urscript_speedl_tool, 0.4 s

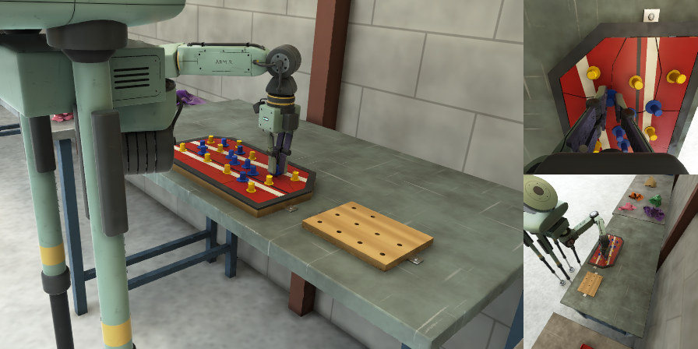R 57 394 1045, 0 100 0, -76 0 -65, 11. Base. Camera 446, 2 37 93, 100 -6 0

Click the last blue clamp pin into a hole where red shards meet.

speedl(in_tool([0.001, 0.000, 0.040, 0.00, 0.00, 0.00]), a=5)
rq_move(255)
set_base([0.000, 0.000, 0.000])
